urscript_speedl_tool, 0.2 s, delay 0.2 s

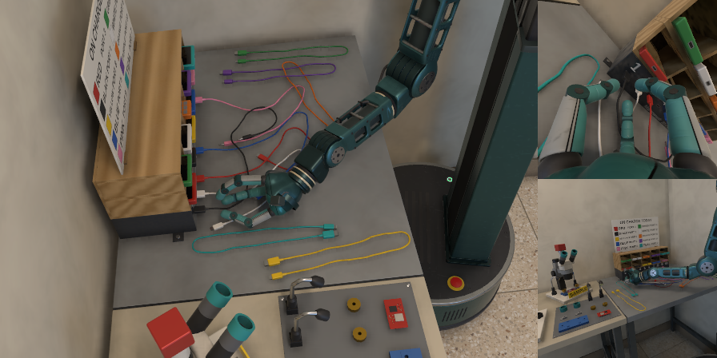R -153 1009 741, -98 17 -9, -14 -31 94, 31, tips 0 -22 153, 19 11 152, -23 13 152. Base. Camera 1058, -5 78 62, 100 6 0

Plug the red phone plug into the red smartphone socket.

speedl(in_tool([0.000, 0.000, 0.000, 0.00, 0.00, 0.00]), a=5)
rq_move(207)
set_thumb([0.000, 0.000, 0.000])
set_index([0.000, 0.000, 0.000])
set_middle([0.006, -0.003, -0.002])
set_base([0.000, 0.000, 0.00])
